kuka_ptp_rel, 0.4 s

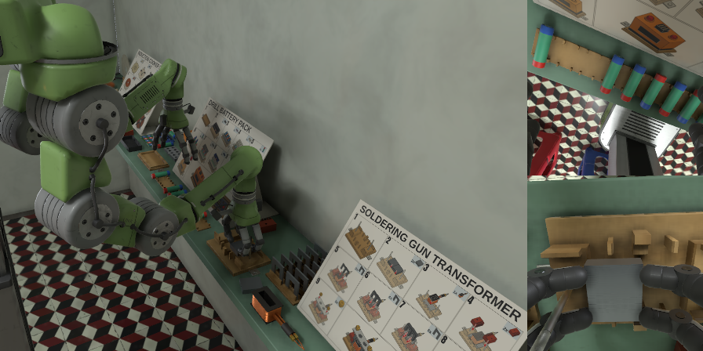R joints -22 -9 51 61 133 129 65, 470 -41 39, 0 -1 -100, -1 100 -1, 36, tips 18 -27 131, 18 25 130, -18 26 130, -18 -26 131. L joints 26 -23 85 49 122 145 -151, 440 371 150, 0 0 -100, 39 -92 0, 126, tips 18 74 147, 18 -74 147, -18 -74 147, -18 74 147. Torso joints 740. Base. Camera -22 -911 787, 47 75 -47, 86 -51 6

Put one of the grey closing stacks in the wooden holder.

R: PTP_REL {A1 -0.26, A2 0.89, A3 -2.15, A4 -0.33, A5 0.97, A6 -2.37, A7 1.70}
R: GRIP(21.3)
R: SET_thumb({thumb_x 0.0, thumb_y -0.9, thumb_z 0.2})
R: SET_ring({ring_x 0.0, ring_y -1.0, ring_z 0.2})
L: PTP_REL {A1 0.01, A2 -0.07, A3 0.04, A4 0.05, A5 0.00, A6 0.01, A7 -0.01}
